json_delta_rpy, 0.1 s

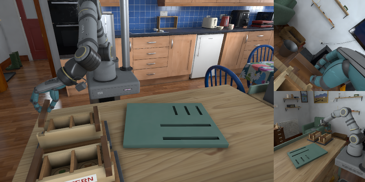R 496 -232 154, 0 -28 -96, 0 -96 28, 11, tips 13 28 104, 18 51 105, 3 52 105. Base. Camera 1011 -69 444, -86 24 -45, 27 96 0

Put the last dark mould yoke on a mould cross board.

{"arm": {"position": {"x": -0.2, "y": 0.2, "z": -5.6}, "grip": 0.00}}
